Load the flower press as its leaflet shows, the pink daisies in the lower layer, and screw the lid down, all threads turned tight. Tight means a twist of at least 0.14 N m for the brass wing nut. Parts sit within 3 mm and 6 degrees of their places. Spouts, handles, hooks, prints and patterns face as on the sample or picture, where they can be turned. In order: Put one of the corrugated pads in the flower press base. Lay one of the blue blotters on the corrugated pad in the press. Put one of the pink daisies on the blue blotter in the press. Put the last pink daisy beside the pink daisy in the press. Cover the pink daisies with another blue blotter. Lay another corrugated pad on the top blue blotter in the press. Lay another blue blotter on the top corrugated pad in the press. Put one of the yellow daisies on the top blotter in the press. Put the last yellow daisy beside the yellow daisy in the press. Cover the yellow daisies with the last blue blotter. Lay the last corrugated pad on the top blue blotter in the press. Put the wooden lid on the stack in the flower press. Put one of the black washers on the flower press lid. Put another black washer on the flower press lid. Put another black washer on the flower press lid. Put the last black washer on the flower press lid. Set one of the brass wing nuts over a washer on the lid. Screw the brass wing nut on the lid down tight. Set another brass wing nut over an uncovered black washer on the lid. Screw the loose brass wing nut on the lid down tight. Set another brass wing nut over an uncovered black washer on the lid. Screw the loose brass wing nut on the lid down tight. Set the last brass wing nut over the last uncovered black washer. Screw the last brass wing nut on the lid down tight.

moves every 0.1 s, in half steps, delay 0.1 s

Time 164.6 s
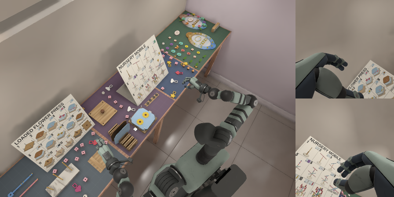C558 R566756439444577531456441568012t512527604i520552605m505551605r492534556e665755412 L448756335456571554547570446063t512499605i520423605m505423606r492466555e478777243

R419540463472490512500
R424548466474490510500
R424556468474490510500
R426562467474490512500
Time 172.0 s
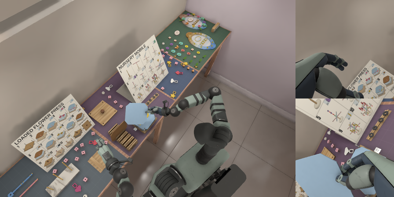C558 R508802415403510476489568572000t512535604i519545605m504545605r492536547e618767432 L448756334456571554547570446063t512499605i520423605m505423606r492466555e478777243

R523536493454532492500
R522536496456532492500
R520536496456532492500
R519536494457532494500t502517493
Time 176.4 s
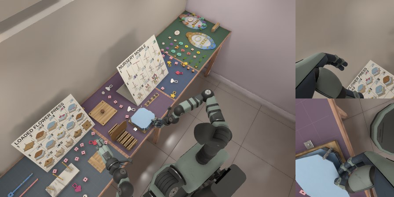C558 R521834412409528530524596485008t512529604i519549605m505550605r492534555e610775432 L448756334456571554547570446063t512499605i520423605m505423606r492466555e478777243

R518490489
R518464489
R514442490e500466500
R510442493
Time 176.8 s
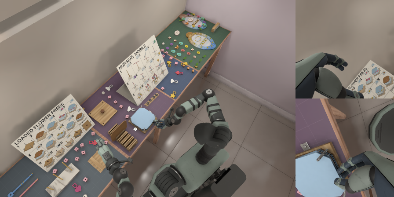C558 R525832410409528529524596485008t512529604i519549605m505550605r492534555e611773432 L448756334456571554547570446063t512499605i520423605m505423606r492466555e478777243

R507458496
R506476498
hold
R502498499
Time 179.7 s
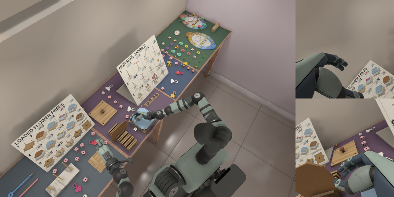C558 R482823408424526441442514581013t513526604i520552605m505552605r492534555e594778428 L448756334456571554547570446063t512499605i520423605m505423606r492466555e478777243

R481498499520484505500
R494496500509492504500
R500498500
hold
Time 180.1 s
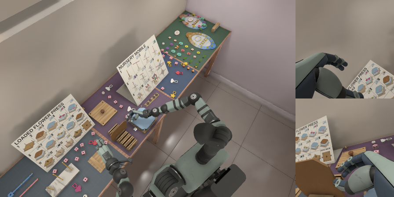C558 R477822408431534436431499573013t513526604i520552605m505552605r492534555e589777426 L448756334456571554547570446063t512499605i520423605m505423606r492466555e478777243

hold
R494502493499502498500
R488506487
R484508482e483516490
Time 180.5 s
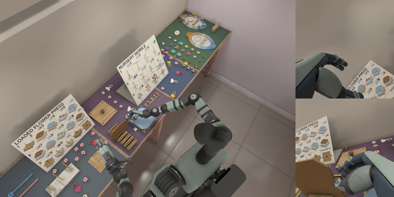C558 R476823408431534436432499573013t513526604i520552605m505552605r492534555e588777426 L448756334456571554547570446063t512499605i520423605m505423606r492466555e478777243

R486508479
R489506484
R493502492
R498500494
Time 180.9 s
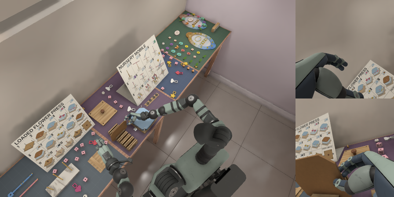C558 R472825404431534436432499573013t513526604i520552605m505552605r492534555e585780424 L448756334456571554547570446063t512499605i520423605m505423606r492466555e478777243

hold
hold
hold
Rt500502500i500496500m500498500
Rt500504500i500495500m500496500
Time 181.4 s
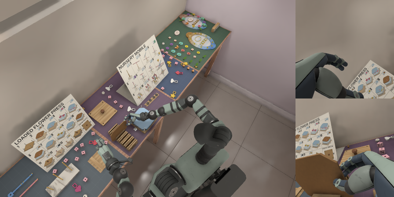C558 R472825403431534436432499573013t513526604i520552605m505552605r492534555e584780424 L448756334456571554547570446063t512499605i520423605m505423606r492466555e478777243

Ri500495500
Rt500504501i500494500m500496501
Ri500494500m500496501
Rt500504500m500495500
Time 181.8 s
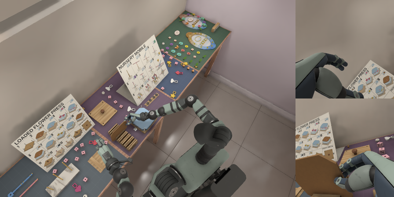C558 R472825403431534436432499573004t513530605i520546606m505547606r492534555e584780424 L448756334456571554547570446063t512499605i520423605m505423606r492466555e478777243

Rt500505499i499497499m500498499
Rt501513495i498494497m500496497r500500498
Rt502520492i497491496m500493495
Rt502521491i497490495m499491495r500500497
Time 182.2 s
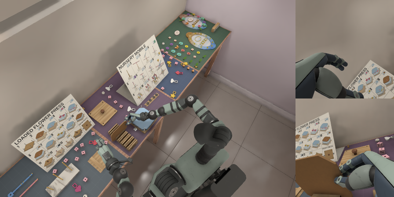C558 R472825403431534436432499573001t513532605i520544606m505546605r492534554e584780424 L448756334456571554547570446063t512499605i520423605m505423606r492466555e478777243

R502492499i497488495m499490495
R502480499r500500498
R505458503r500500498
R509438508
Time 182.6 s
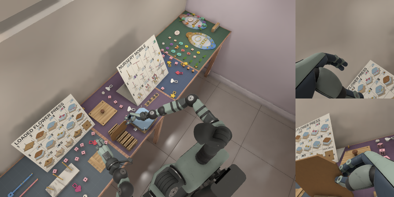C558 R472822403431534436432500573000t513532605i521544606m505545605r492534552e584779424 L448756334456571554547570446063t512499605i520423605m505423606r492466555e478777243

R518422518r500500498
R530414533
R540410545t503520491r500500498
R546408551
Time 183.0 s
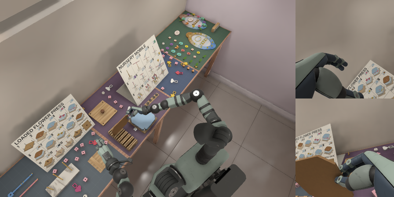C558 R476806408431534436432499573000t513532605i521543606m505545605r492534550e590768427 L448756334456571554547570446063t512499605i520423605m505423606r492466555e478777243

R545414549498502499500e562454511
R543430542493506498500r500501499
R542456530485512498500
R538484516474518497500
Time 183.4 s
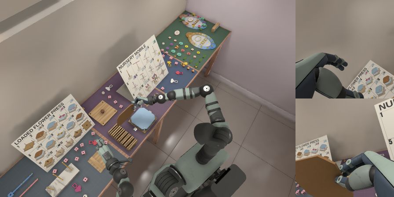C558 R485790418429533437435503576000t513532604i521543606m505545605r492534548e603758430 L448756334456571554547570446063t512499605i520423605m505423606r492466555e478778243

R537510506465524495500
R535526498460528493500r500501499
R536536494456532492500
R533536491457532494500
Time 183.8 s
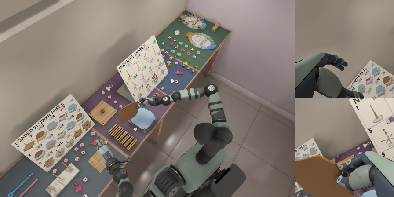C558 R492792419419520444450526582000t513532604i521543606m505545605r492535547e610758431 L448756334456571554547570446063t512499605i520423605m505423606r492466555e478778243

R535536490457532494500
R533536491457532494500
R533536491457530494500
R533536491457530494500
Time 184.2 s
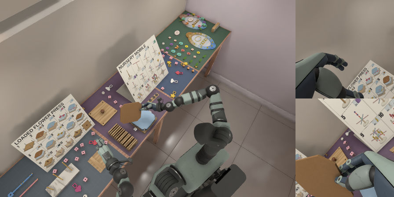C558 R498800418409508460471555579000t513532604i521543606m505545605r492536547e614761431 L448756334456571554547570446063t512499605i520423605m505423606r492466555e478778243

R535536490456532492500
R533534491456532492500
R533534491457532494500
R533532491457532494500
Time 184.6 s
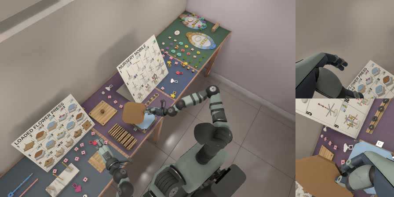C558 R505807416402503481491579561000t513532604i521543606m505545605r492536547e614763432 L448756334456571554547570446063t512499605i520423605m505423606r492466555e478777243

R533534491456532492500e494508500
R531534491456532492500t504521491m499491496
R531534491457532494500
R530532489457532494500
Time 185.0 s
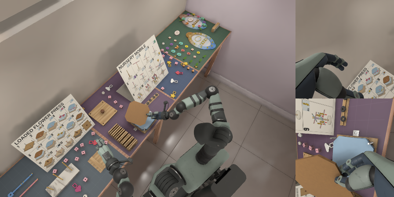C558 R511815415400506503506594533000t513532604i521543606m504545605r492536547e613764432 L448756334456571554547570446063t512499605i520423605m505423606r492466555e478777243

R530532489457532494500
R531532491456532492500
R527528492460528493500
R521520494472520496500
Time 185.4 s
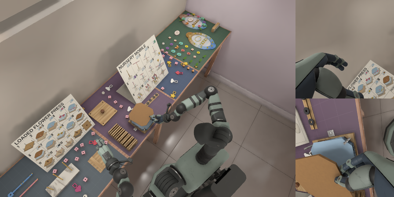C558 R517822414404515522515599500000t513532604i521543606m504545605r492536547e612765432 L448756334456571554547570446063t512499605i520423605m505423606r492466555e478777243

R514512498483512499500
Ri495488494
hold
R502498499500500500500
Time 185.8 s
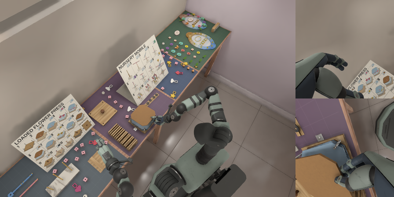C558 R519825414406519528516598488000t513532604i518544606m504544605r492536547e613765432 L448756334456571554547570446063t512499605i520423605m505423606r492466555e478777243

hold
Ri501487495m501495497
R502498499502500499500
R502498499504500499500t502521491
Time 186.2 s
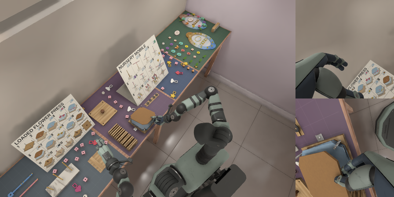C558 R519825414406519528516598487000t514532604i516545606m504543604r492536547e612765432 L448756334456571554547570446063t512499605i520423605m505423606r492466555e478777243

R502498499507500496500
R501498502512500492500
R499498502516500489500
R498498501516500489500
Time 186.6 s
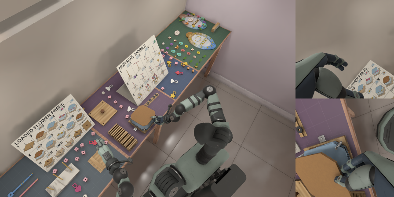C558 R519825414407521529520598494000t514532604i519545606m505544605r492536547e609763431 L448756334456571554547570446063t512499605i520423605m505423606r492466555e478777243

R500502500514500492500
R502510501511500495500t501520491
R502520501507500496500
R502528501
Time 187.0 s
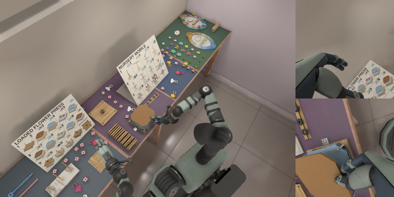C558 R519827414408524531526597503000t513532604i519545606m505545605r492536547e602761430 L448756334456571554547570446063t512499605i520423605m505423606r492466555e478777243

R502528501502500499500
R502522501
R502510499
R502502499
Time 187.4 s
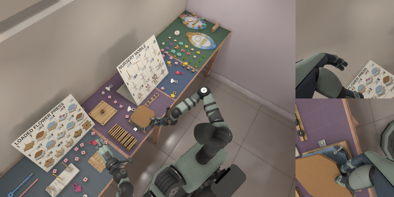C558 R518832415408524531527596505000t513532604i519544606m505545605r492536547e600764430 L448756334456571554547570446063t512499605i520423605m505423606r492466555e478777243

hold
R502500499
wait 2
Rt501515494i498491496m499494497
Rt500505498i500497499m500498499
Rt500499500i500501500m500501500
hold
Ri499501500m500501500
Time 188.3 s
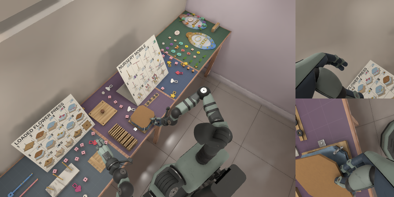C558 R518832415408524531527596504003t513530605i520546606m505546605r492536547e600765430 L448756334456571554547570446063t512499605i520423605m505423606r492466555e478777243

Rt500500499i500501500m500501500
Rt500498500i500503500m500503500
Rt500497500
Rt500498500
Rt501500500
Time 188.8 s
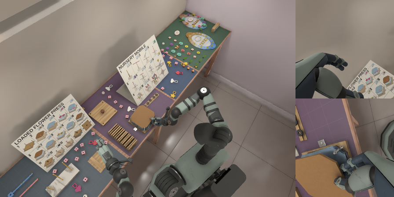C558 R518832415408524531527596504008t512528604i519549606m505549605r492536547e600764430 L448756334456571554547570446063t512499605i520423605m505423606r492466555e478777243

Rt500501500i500501500r500499504
R505498496i500501499r500498505
R509498495r500498505
R512500492r500499504
R516502491e505508503
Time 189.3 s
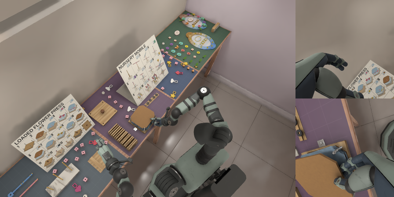C558 R519832414408524531527596504008t513529604i519550605m505550606r492534552e600764430 L448756334456571554547570446063t512499605i520423605m505423606r492466555e478777243

R518504489e503510503
R516506489
R518500489
R519490488
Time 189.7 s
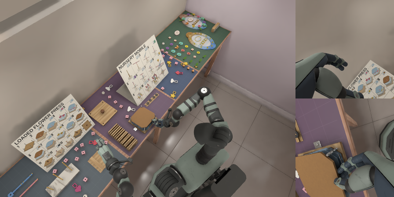C558 R522833412408524531527596505009t513529604i519550605m505550606r492534554e601766430 L448756334456571554547570446063t512499605i520423605m505423606r492466555e478777243

R518466489
R514444490r500500501
R510442493
R507456496
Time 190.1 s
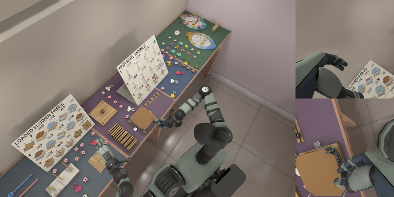C558 R525827410408524531526596504008t513529604i519550605m505550606r492534554e601760430 L448756334456571554547570446063t512499605i520423605m505423606r492466555e478777243

R506476498r500500501
hold
R502498499
hold
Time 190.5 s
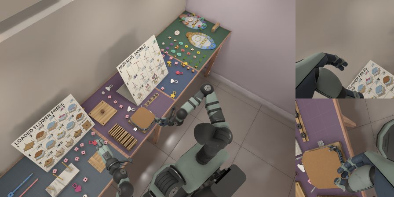C558 R526821409408524531527596504008t513529604i519550605m505550606r492533555e602755429 L448756334456571554547570446063t512499605i520423605m505423606r492466555e478777243

R502498499t500498500i501502500m500502500
R500496506506494498500t500494500i501505500m500506500
R496496514511486495500t500491500i500508500m500509500
R490494524520476490500t500489500i500510500m500510500
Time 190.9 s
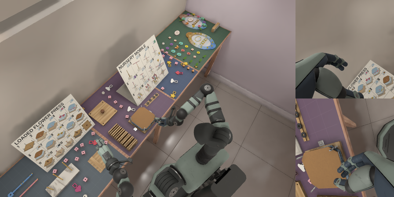C558 R525821409408524530527596506013t512527604i520552605m505552605r492534556e602755429 L448756334456571554547570446063t512499605i520423605m505423606r492466555e478777243

R486490531526468488500t500490500i500510500m500510500e524506505
R483490536529462485500t500493500i500507500e524506505
R483492536531460485500e522502504
R483490536531460485500e515500502
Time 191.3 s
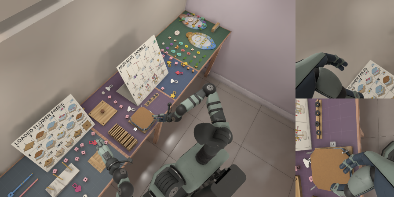C558 R523819414405527517531592525034t512516604i520563605m505563606r492534556e607755430 L448756334456571554547570446063t512499605i520423605m505423606r492466555e478777243

R483492536531460485500
R481492537530460487500
R484496538530460487500
R483496536531460485500
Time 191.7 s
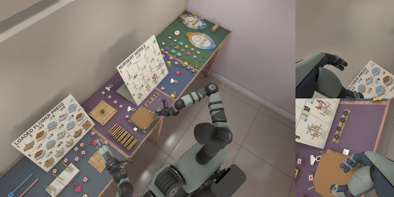C558 R518818422408538494528577557039t512514604i520565605m505565606r492534556e610755430 L448756334456571554547570446063t512499605i520423605m505423606r492466555e478777243

R483498536531460485500
R481498535530460487500
R481500535530460487500
R481502535530460487500
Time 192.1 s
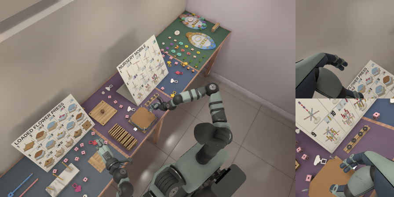C558 R514818429415549480518562576039t512514604i520565605m505565606r492534556e610754430 L448756334456571554547570446063t512499605i520423605m505423606r492466555e478777243

R485502534528462488500
R488502524522470489500
R494500516515480494500
R498500507508490498500
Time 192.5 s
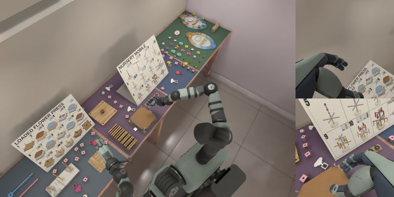C558 R510819436429563469498543590039t512514604i520565605m505565606r492534556e608753429 L448756334456571554547570446063t512499605i520423605m505423606r492466555e478777243

hold
hold
R502498499
B501501501
B506507509
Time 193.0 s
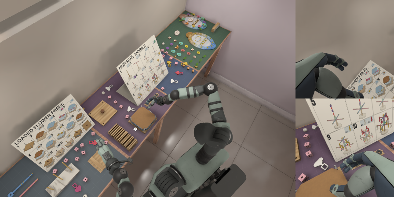C558 R510819437431565468494539592039t512514604i520565605m505565606r492534556e607753429 L448756334456571554547570446063t512499605i520423605m505423606r492466555e478777243

B514517524
B524529539
B531539551
B534544556
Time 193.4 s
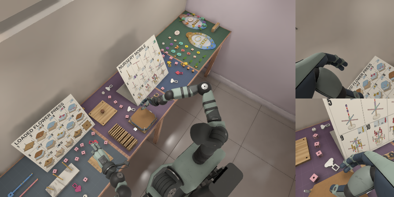C558 R495819433433564463488540591039t512514604i520565605m505565606r492534556e591753430 L440755326452571551549570449063t512499605i520423605m505423606r492466555e474777236

B533544556
B529538549
B521527537
B512515520
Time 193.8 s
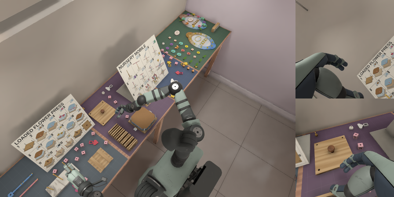C558 R451820414441565453474540588039t512514604i520565605m505565606r492534556e549752428 L413757300446572543558570458063t512499605i520423605m505423606r492466555e465778218

hold
hold
hold
hold
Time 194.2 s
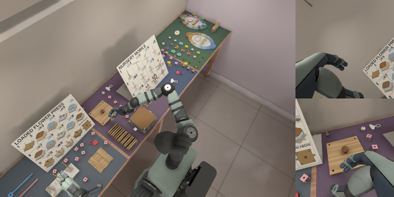C558 R444819410442565451471539587039t512514604i520565605m505565606r492534556e541752427 L411756295443571541559570459063t512499605i520423605m505423606r492466555e463777214

hold
hold
hold
hold
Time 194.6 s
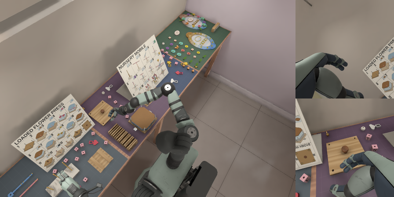C558 R444819410442565451471539587039t512514604i520565605m505565606r492534556e540753427 L410756294444572541559570460063t512499605i520423605m505423606r492466555e463777214

R500500506506494500500
R491504511512484499500
R483508520520472496500
R479512527528464496500
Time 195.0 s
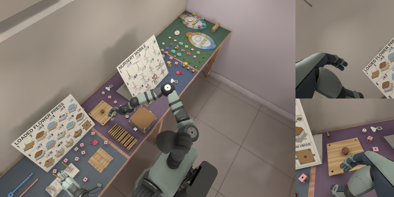C558 R443820411445567451466536587039t512514604i520565605m505565606r492534556e540752427 L411756294444571541559570459063t512499605i520423605m505423606r492466555e463777214

R475512530532460497500
R475512530532460497500
R475512528534460496500
R475514528534458496500
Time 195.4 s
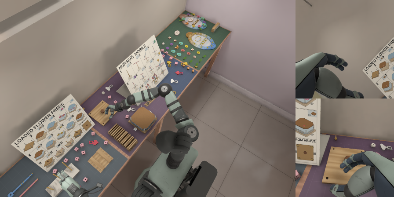C558 R438823417461580454444519580039t512514604i520565605m505565606r492534556e535752425 L410756294444571541559570460063t512499605i520423605m505423606r492466555e463777214

R475514528534458494500
R475514530532458495500
R477512528532460497500
R477514528532460497500
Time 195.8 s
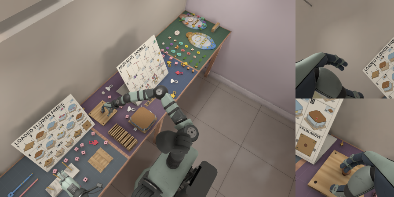C558 R433826424477591466422503562039t512514604i520565605m505565606r492534556e528753420 L410756294444571541559570460063t512499605i520423605m505423606r492466555e463777214

R477514528534458496500
R475514528534458496500
R476514526532460497500
R478512525530462496500
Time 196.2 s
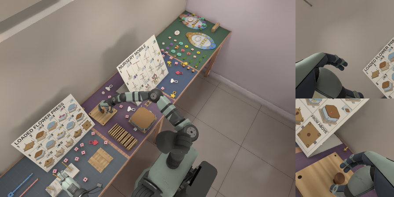C558 R427830430487598484407494535039t512514604i520565605m505565606r492534556e520756415 L410756294444571541559570460063t512499605i520423605m505423606r492466555e463777214

R485510519524470497500
R491506513516480499500
R498504507508490500500
hold
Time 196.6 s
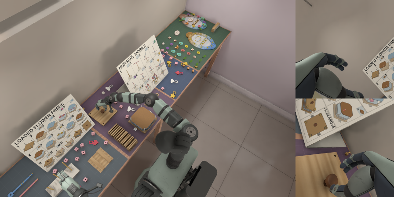C558 R423832435492600500401492512039t512514604i520565605m505565606r492534556e514761411 L410756294444571541559570460063t512499605i520423605m505423606r492466555e463777214

hold
hold
hold
R502504501
R502514501
